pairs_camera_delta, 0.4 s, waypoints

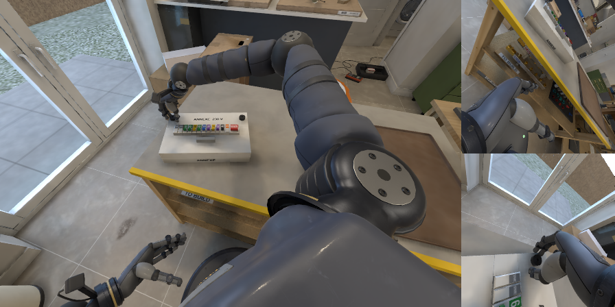R -239 -149 696, 1 61 79, -84 -42 34, 33, tips 15 23 124, 24 70 126, 6 71 125, -10 39 65, -21 38 58. L -134 271 446, 98 3 20, 16 46 -87, 96, tips 15 12 123, 21 -106 124, 4 -106 125, -13 -107 122, -28 -104 102. Base. Head -43 53. Camera 542, 0 -61 -79

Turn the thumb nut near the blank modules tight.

R: position x=-1 y=+0 z=+0 rotation rx=-0.1 ry=-19.1 rz=-24.2 grip=-10 thumb thumb_x=+0 thumb_y=+5 thumb_z=+0 index index_x=+0 index_y=-6 index_z=+0 middle middle_x=+0 middle_y=-5 middle_z=+0 ring ring_x=+0 ring_y=+0 ring_z=+0 little little_x=+0 little_y=+0 little_z=+1 | L: position x=+1 y=-1 z=+0 | base forward=+0 left=+0 turn_left=+0.0 | head pan=+0.1 tilt=+0.0
